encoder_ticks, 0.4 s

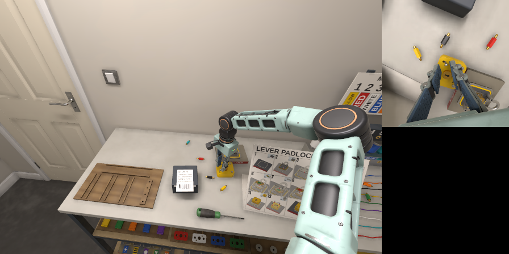R joints 31 68 58 93 -66 60 -85, 566 64 79, 0 1 -100, 73 68 1, 24. Torso joints 447. Base. Camera 5 146 774, 77 10 -63, 13 -99 0
2400,2818,2713,3102,1302,2725,1086,24,447,0,0,2048

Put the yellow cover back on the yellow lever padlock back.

2391,2830,2704,3092,1298,2722,1081,24,447,0,0,2048
